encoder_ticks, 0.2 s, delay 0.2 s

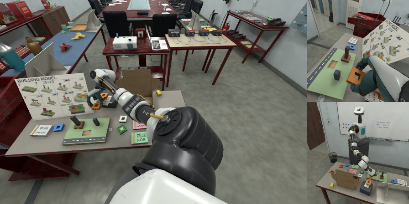R joints 43 27 55 56 -82 -30, 577 -361 137, -16 32 -93, 93 38 -3, 44, tips 15 17 124, 24 76 125, 7 76 125, -10 43 56, -22 42 51. Torso joints 426. Base. Head -65 48. Camera 27 -74 729, 28 -60 -75, -90 -43 0
2541,2359,2670,2686,1116,1709,44,15,17,124,24,76,125,7,76,125,-10,43,56,-22,42,51,426,0,0,2048,1314,2594

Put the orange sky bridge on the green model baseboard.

2535,2340,2678,2707,1089,1641,29,18,44,117,22,61,122,6,64,121,-11,42,56,-21,41,51,426,0,0,2048,1315,2594
